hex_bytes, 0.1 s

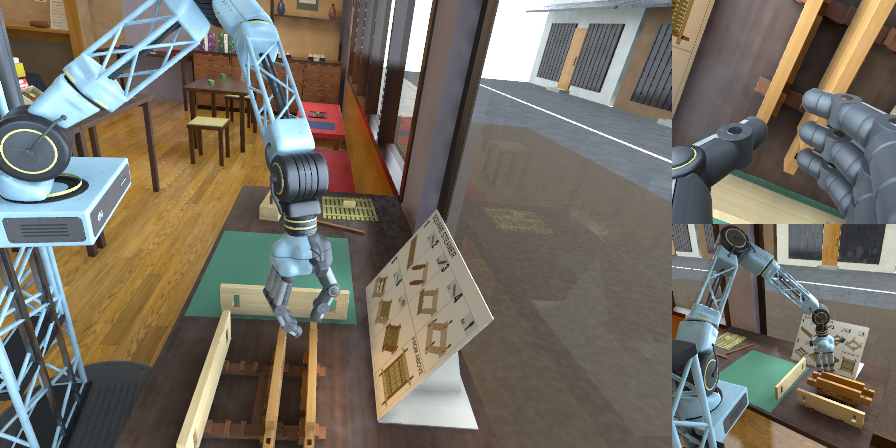R -19 518 623, 9 99 -14, -92 2 -40, 27, tips 0 -27 176, 30 24 178, 0 24 178, -30 24 178. Camera 663, 4 45 89, 100 -9 0

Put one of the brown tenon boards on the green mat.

8B27EA810797781933D27800800800800800800800800800800800800
